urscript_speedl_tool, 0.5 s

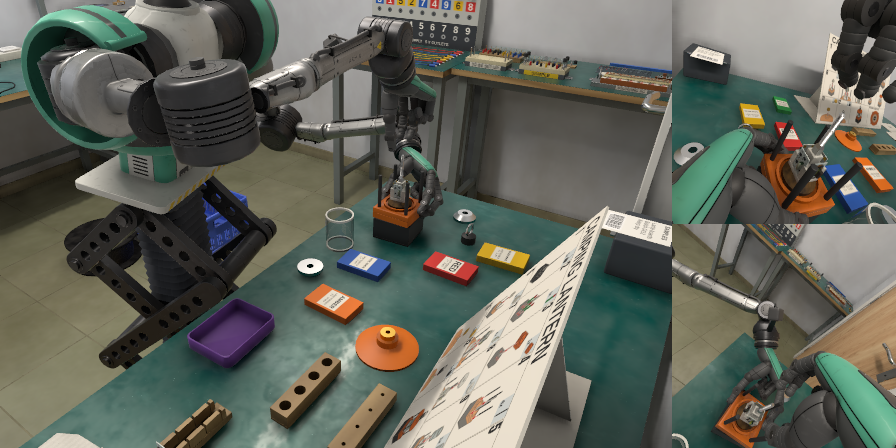R 110 354 887, 0 100 0, 52 0 85, 40, tips 15 19 124, 24 74 126, 6 74 126, -10 40 66, -21 39 59. L 128 501 907, -48 53 -70, -82 0 57, 70, tips 15 -5 125, 23 -90 127, 6 -90 124, -10 -43 56, -22 -42 51. Base. Camera 561, 0 52 86, 100 1 0

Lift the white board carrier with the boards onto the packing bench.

speedl(in_tool([-0.006, 0.017, 0.151, 0.00, 0.00, 0.01]), a=5) # right
rq_move(150) # right
set_thumb([0.000, 0.000, 0.000]) # right
set_index([0.000, 0.000, 0.000]) # right
set_middle([0.000, 0.000, 0.000]) # right
set_ring([0.000, 0.000, 0.000]) # right
set_little([0.000, 0.000, 0.000]) # right
speedl(in_tool([0.000, 0.000, 0.000, 0.00, 0.00, 0.00]), a=5) # left
rq_move(107) # left
set_thumb([0.000, 0.000, 0.000]) # left
set_index([0.000, 0.000, 0.000]) # left
set_middle([0.000, 0.000, 0.000]) # left
set_ring([0.000, 0.000, 0.000]) # left
set_little([0.000, 0.000, 0.000]) # left
set_base([0.000, 0.000, 0.000])
